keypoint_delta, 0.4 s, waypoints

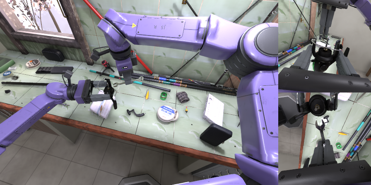R -45 360 363, 10 99 4, -22 -1 97, 7. L -133 402 345, 100 0 8, 8 1 -100, 62. Base. Head -9 50. Camera 656, 0 77 64, 100 0 0

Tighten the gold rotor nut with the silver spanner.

R490503498499500507502500494 L501500500499499510500499490 B500500500
